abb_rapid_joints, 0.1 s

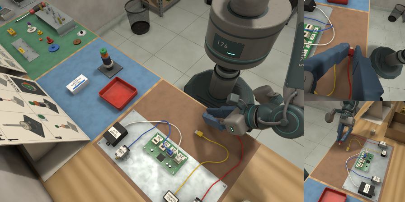R joints -29 53 82 -40 76 -28, 586 135 66, -2 -73 -69, -98 15 -13, 14. Torso joints 145. Camera 919 219 650, -37 -39 -84, -62 78 -9
MoveAbsJ [-29.3,53.5,82.4,-39.9,76.2,-27.7], vmax, fine, tool0;
g_MoveTo 14.1;
Set_torso [144.9];

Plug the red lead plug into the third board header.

MoveAbsJ [-26.7,50.2,83.2,-36.9,71.6,-25.3], vmax, fine, tool0;
g_MoveTo 0.2;
